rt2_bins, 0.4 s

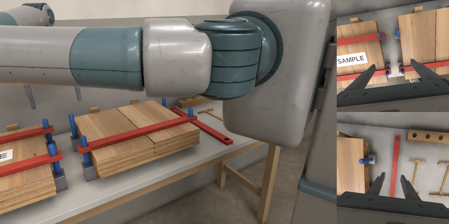R 509 -350 186, -1 1 -100, -42 -91 0, 57. L 653 236 267, 0 0 -100, -37 -93 0, 128. Base. Camera -85 579 524, 57 -72 -39, -79 -61 -2

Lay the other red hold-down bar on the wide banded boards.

0 129 123 128 127 127 134 142 128 128 128 128 128 128 0 128 128 128
